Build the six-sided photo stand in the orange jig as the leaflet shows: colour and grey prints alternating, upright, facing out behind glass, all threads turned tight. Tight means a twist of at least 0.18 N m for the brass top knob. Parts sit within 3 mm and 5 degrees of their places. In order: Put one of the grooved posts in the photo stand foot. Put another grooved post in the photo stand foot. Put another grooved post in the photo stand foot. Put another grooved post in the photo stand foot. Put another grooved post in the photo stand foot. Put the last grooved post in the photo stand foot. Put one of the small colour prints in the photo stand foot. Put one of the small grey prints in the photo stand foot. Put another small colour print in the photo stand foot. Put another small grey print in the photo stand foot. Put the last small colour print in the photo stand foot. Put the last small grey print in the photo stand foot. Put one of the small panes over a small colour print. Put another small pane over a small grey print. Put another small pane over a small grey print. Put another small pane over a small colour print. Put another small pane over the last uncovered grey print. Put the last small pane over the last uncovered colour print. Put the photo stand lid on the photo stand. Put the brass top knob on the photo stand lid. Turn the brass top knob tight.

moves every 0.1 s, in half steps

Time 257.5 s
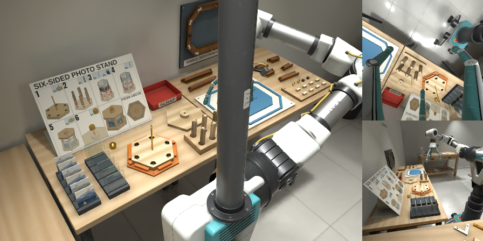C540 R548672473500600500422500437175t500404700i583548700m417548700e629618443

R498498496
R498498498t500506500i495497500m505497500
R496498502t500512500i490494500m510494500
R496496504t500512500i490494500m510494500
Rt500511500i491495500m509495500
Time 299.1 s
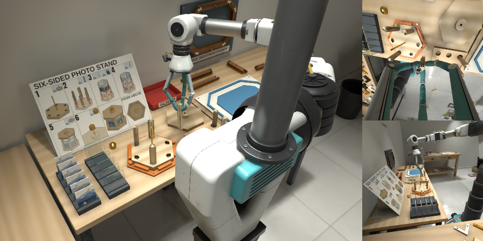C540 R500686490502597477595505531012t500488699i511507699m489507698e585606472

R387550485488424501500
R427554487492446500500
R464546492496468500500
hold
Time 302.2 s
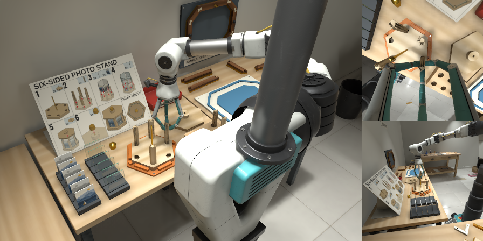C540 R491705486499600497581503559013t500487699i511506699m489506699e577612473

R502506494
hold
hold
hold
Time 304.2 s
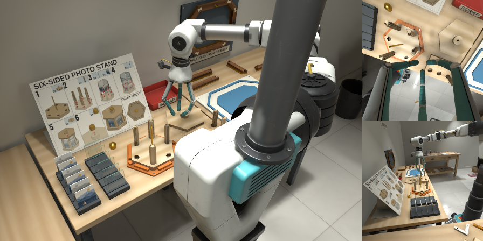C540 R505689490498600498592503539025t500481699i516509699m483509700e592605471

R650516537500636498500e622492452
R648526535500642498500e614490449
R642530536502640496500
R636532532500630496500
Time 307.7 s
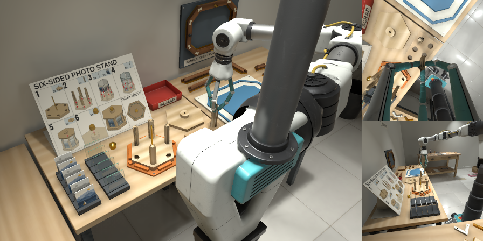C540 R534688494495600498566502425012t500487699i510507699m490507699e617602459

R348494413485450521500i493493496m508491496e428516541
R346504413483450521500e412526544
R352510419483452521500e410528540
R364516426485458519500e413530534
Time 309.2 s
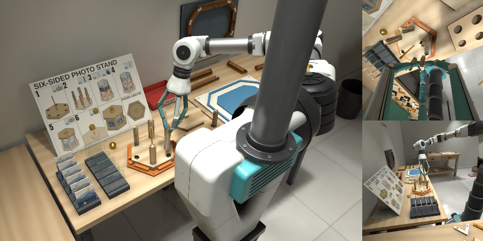C540 R494695472483596478591507459012t500487699i511506698m490506699e593610470

R510510498500500506500i495494498m507491496
R520524499501500512500
R524536501499500512500
R520538499
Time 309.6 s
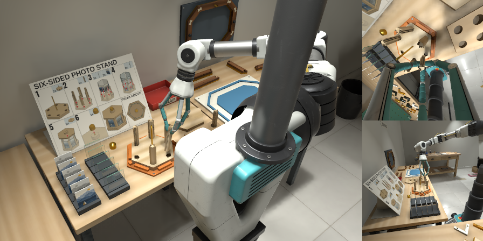C540 R496698472478595478591511459012t500487699i511506699m490506699e597611468

R512536499
R504530498500500502500
R504518498
R504508498
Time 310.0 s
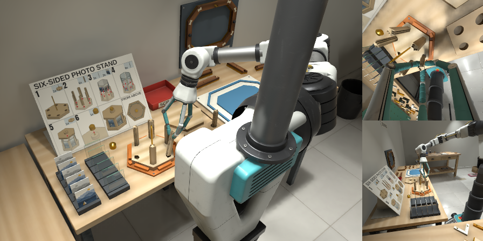C540 R497703472477595478590513459012t500487699i511506699m490506699e598613467

R506502500
R504500502
R498498500506500496500
R492496492512500489500
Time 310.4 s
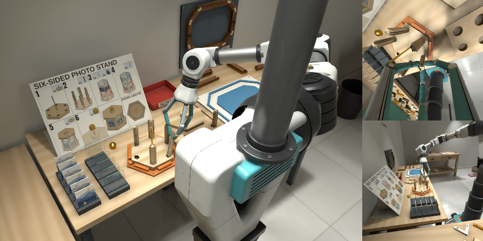C540 R498704473477595478590513459012t500487699i511506699m490506699e599613467

R481494483519500483500
R477496473527500479500
R472498467531500477500
R476502465531500477500
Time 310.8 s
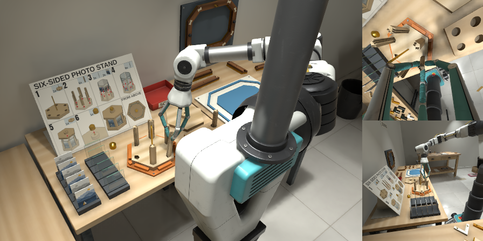C540 R496704471486599490592509461012t500487699i511506699m490506699e592612470

R483506473521500483500
R489508482
R495512488e486496505
R498510492e494498502
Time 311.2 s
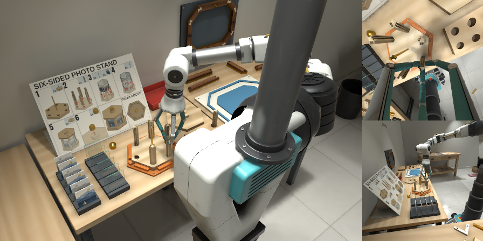C540 R494706468494600499592505461012t500487699i511506699m490506699e585612472

R498506494
hold
hold
hold
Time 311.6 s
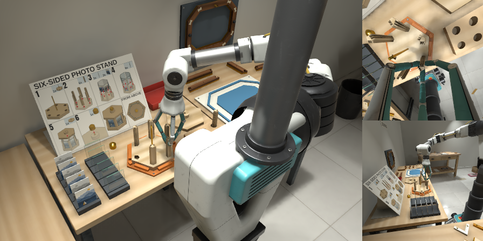C540 R494707468494600499592505461012t500487699i511506699m490506699e584612472

Rt500505498i498497499m503495498
Rt500499500i500500501m500500501
R500496498i501501500m499500500
Rt500499500i502501500m499501500
Rt500498500m498501499
Rt500497500i503501500m498501500
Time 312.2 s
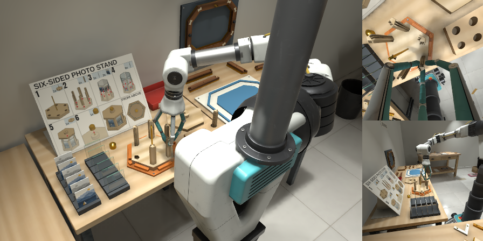C540 R494707468494600499592505461017t500485699i513507699m488507699e584612472

R500498496502500500500t500497500m497501500
Rt500498500i502502500m496502500
Ri502502500
Rt500499500m498501500
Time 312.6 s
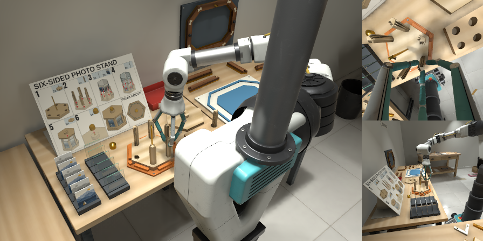C540 R494707468494600500592505461024t500481699i516509699m484509699e584612472

R500482498
R502454498
R508416502
R518384509
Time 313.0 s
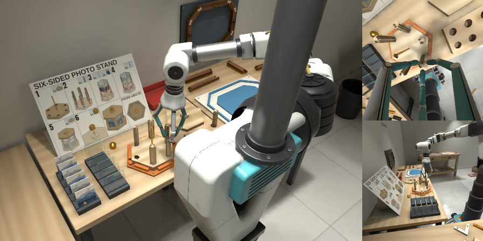C540 R494699468494600500592506461025t500481699i517510699m484509699e585610472

R539378530500512500500
R567400557500534498500
R592442582498564496500
R605484599498594496500
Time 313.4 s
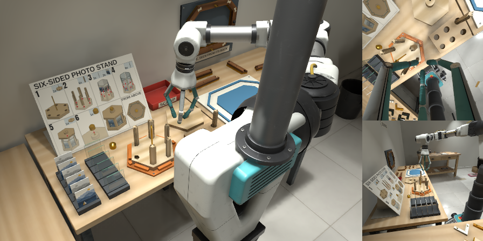C540 R505685477494600500582505443025t500481699i517510699m484509699e595603470

R609516605498616496500e575492471
R607532605498628494500
R605538605498632494500
R605540603498634494500
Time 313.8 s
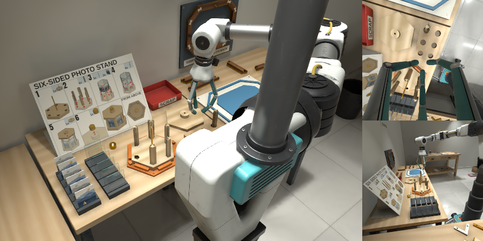C540 R522690495498600501528502404025t500481699i517510699m484509699e606603465

R601540600498624496500
R592538590498610498500
R575536575500586498500
R555536554500560498500
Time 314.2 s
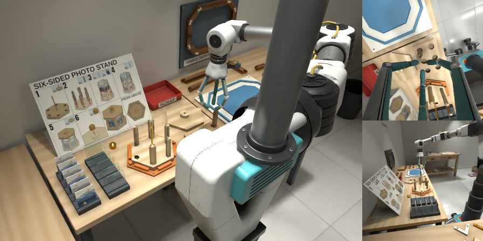C540 R537696509499600500470500405025t500481699i517510699m484509699e611604463

R534530533500534498500
R517518515
R506506504502506500500
R502500498502502500500
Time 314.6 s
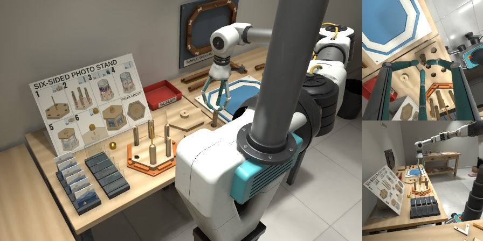C540 R540700512500600500460500408025t500481699i517510699m484509699e611605463

hold
hold
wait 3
R500514496
R500532496500498500500
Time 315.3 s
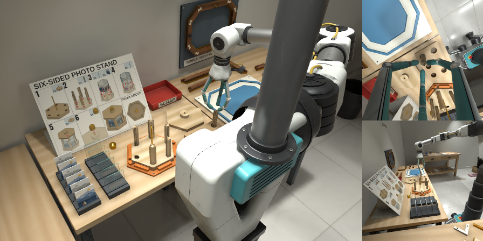C540 R540700512500600500460500408025t500481699i517510699m484509699e611605462

R500546496
R500546496t500503500i498499500m502499500
R500532496t500505500i497498500m504498500
R500518496t500505500i497498500
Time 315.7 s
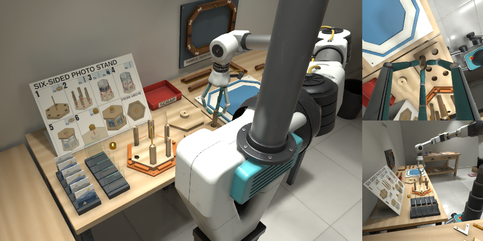C540 R540708512500600500461500408021t500484699i515509699m485508699e610608463

Rt500505500i497498500m503498500
Rt500505500i497498500m503498500
Rt500505500i496498500m503498500
Rt500499500i501500500m504498500
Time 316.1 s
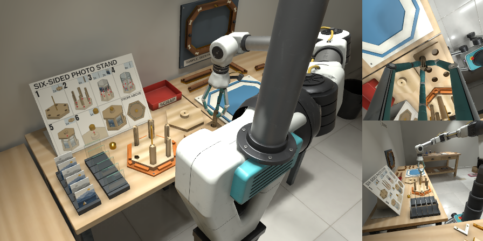C540 R540709512500600500461500408014t500489700i513508700m488506699e609608463

Rt500503499i496497499m503498499
Rt500508497i491494496m508496497
R500480496t500510496i488493495m508496496
R500448496t500508497
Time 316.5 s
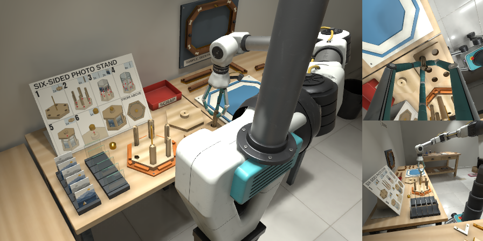C540 R540708512500600500461500408011t500490699i513508699m490505699e610608463

R490408492500498500500m508496497e510470498
R471374481500494500500i490493496
R440364465498484502500m508497497
R407374446494468502500
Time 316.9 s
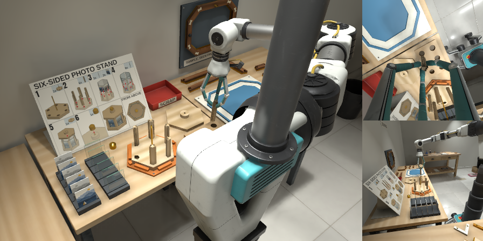C540 R538695511500600500462500407011t500490699i513508699m491505698e611603463

R381396431492452502500
R362418420490440502500
R354434417488432505500
R350440415486428503500e390492539
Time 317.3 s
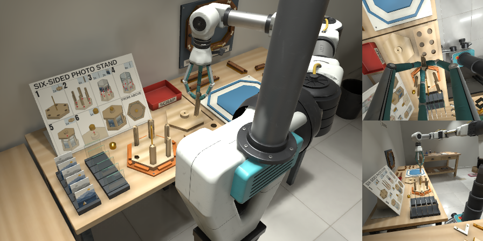C540 R516678499498600495491495400011t500491699i513508699m491505698e599601468

R348442413486426503500e374486538
R346444413486424501500
R346444413486422501500
R346444413486422499500t500506498i490492496m508498497
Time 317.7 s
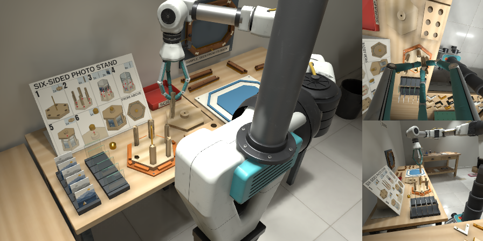C540 R495670487501599488527488404011t500491699i513508699m491505698e577599474

R346458413486424499500
R346484413488424497500
R366532424488426495500
R399588441490428494500
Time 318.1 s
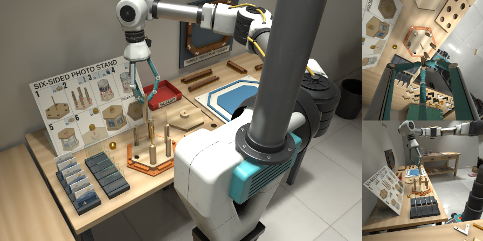C540 R469666472510598482567480429011t500490699i513507699m491506698e549598474

R438628463492436494500
R471640479492444496500
R490626492496458496500
R498600496498470498500t501506498i488493495m506498498
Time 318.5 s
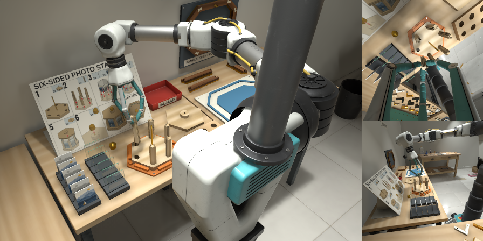C540 R461686468519596482586474455011t500490699i513507699m492506698e536608470

R500570498500482498500
R500538496
hold
hold
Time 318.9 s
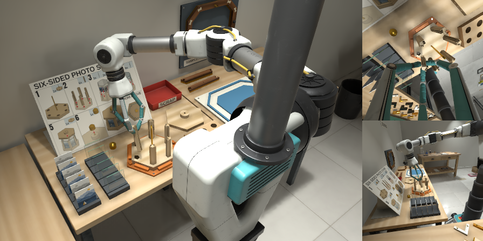C540 R461695468522596483589473462011t500491699i513507699m491506698e533612469

hold
hold
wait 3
R488510495504500496500
R478524493506502492500
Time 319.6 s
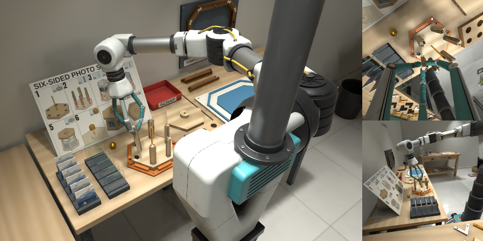C540 R461695468522596483588473462011t500491699i513507699m491506698e533612469

R474536491
R478538493
R488534497504500498500
R496528498
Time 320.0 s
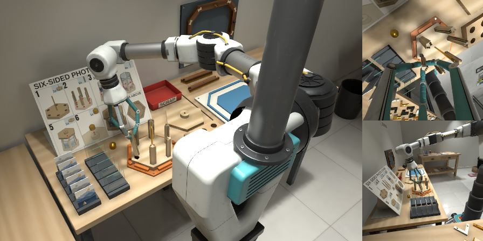C540 R458701468525596485587471461011t500491699i513507699m491506698e526614466

R496518496
R494510496
R492502498
R494500500500500502500
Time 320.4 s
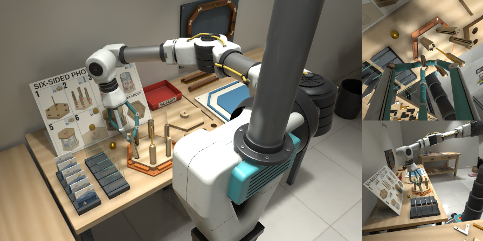C540 R457704468525596486587471461011t500491699i513507699m491506698e525616465

R502498498504500506500
R510496492509500512500
R519494483515500519500
R525494475521500525500
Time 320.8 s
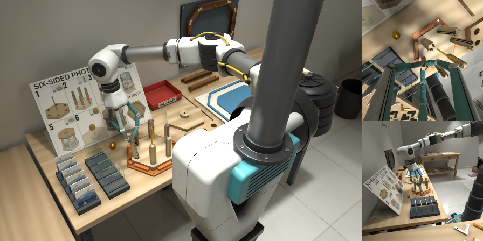C540 R457704468521597490589477460011t500491699i513507699m491506698e530615467

R531498473523500529500
R531502473521500529500
R525506479515500521500
R515510485
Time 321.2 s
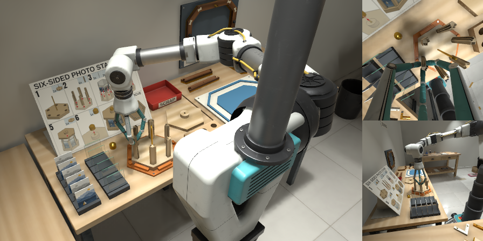C540 R461705465506600501591495458011t500491699i513507699m491506698e544613472

R508512492
R502512496
R502508496
Ri487493495
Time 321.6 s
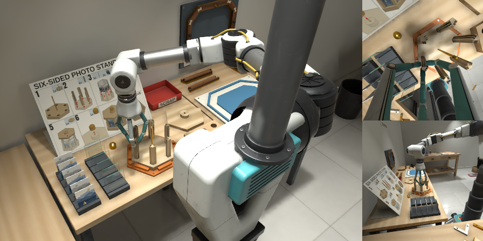C540 R462707464504600503591498458011t500491699i513507699m491506698e545614472

hold
hold
R500498498
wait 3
R500500498
hold
hold
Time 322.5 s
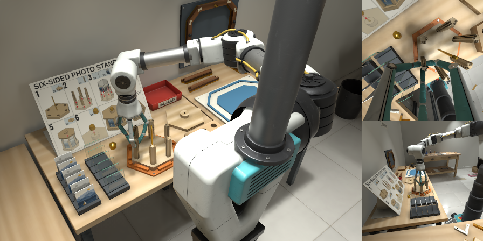C540 R462707464504600503591497458011t500491699i513508699m491506698e545615472

R500498498t500503499i494496498m503499499e504492502
R500496498t500499500i500500501m501500500
Ri501500500m499501500
Rt500498500i501501500m499501500
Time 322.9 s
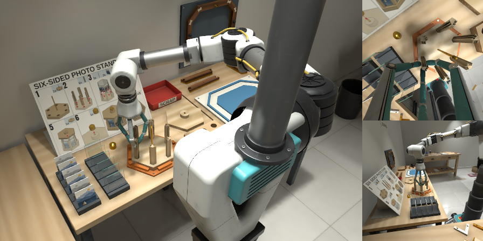C540 R462707464504600503591497458014t500489699i514509700m490506699e545613472

Rt500498500i501501499m498501500
Rt500497500i502501500m497502500
Rt500494500i504502500m496502500
Ri502501500m496502500
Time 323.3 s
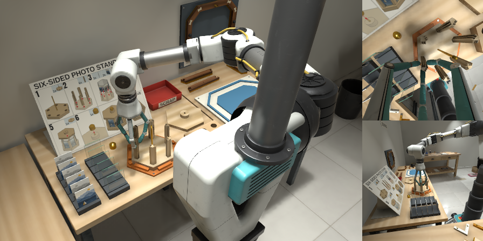C540 R462707464504600503591497458022t500484699i517510699m486509699e545613472

R500490496t500501501i497498500m501499501
R500464496500502500500t500503501
R496432490500506500500t500503500
R481400473500514500500t500502499i498499499m502499499
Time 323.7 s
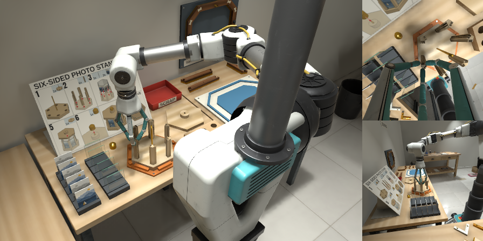C540 R462701464504600502590497456017t500486699i514508699m488507699e545612472

R463390446500522500500t500506498i493496498m507496498
R440416409498530500500t500500501i498499500m500499500
R422456379498534500500t500501500i498498500m503498500
R412494362498538502500t500497501i502501501m497502501
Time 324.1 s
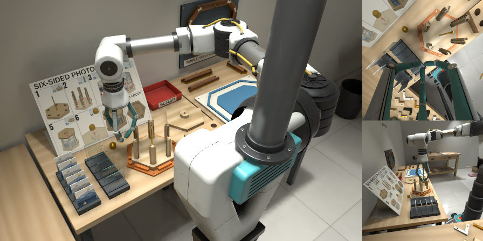C540 R453689450504600501582498443010t500488699i510506699m491505699e537606471

R407518354498540502500
R407530352496540502500
R409534356496538502500
R418534368498532502500
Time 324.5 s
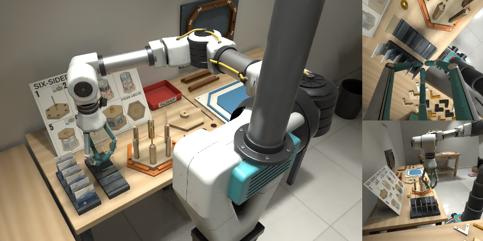C540 R438694428503600499568497427014t500487699i511507699m489507699e519611463

R429532385498526502500
R448534412500518502500
R463532438500512502500
R480522465
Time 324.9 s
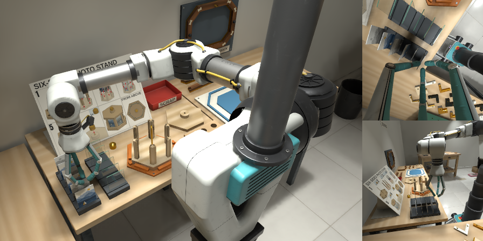C540 R429699414502600498560497420014t500487699i511507699m489507699e507615455

R491512482
hold
hold
hold
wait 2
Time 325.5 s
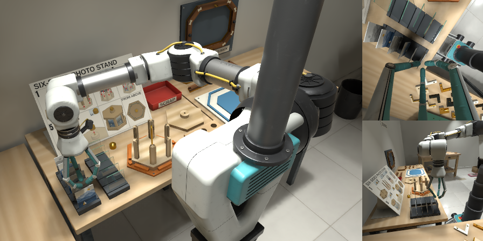C540 R428700413502600498560497420014t500487699i511507699m489507699e506616454

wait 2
R500520496
R500540494
R500554494
R500552494t500502500i499499500m501499500
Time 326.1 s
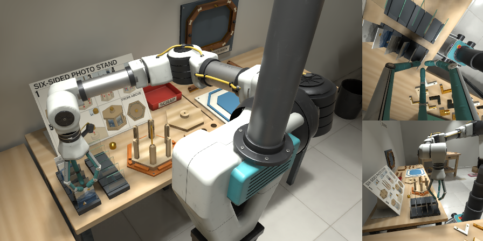C540 R428705413502600498560497420014t500487699i511507699m489507699e506619453

R500538496t500505500i497498500m503498500
R500522496
R500508496t500505500i497498500m503498500
Rt500505500i497498500m503498500
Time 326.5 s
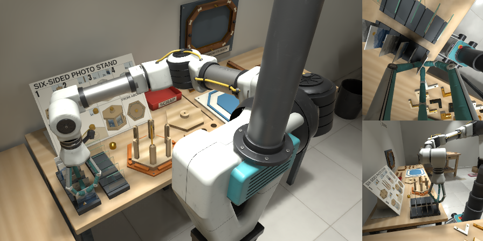C540 R428710413502600498560497420006t500492699i508505699m492505699e506621452

Rt500499500i497498500m503498500
Rt500499500i496498500m499500500
Ri496497500
Ri496497500
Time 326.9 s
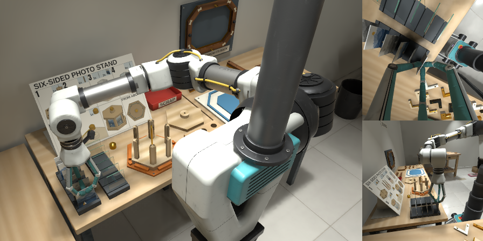C540 R428710413502600498560497420004t500491700i505504700m492505699e506621452

Rt500507497i494496497m509495497
Rt500514495i487492493m517490494
Rt500518493i482489490m521488491
Rt500516494i482488490m519489491
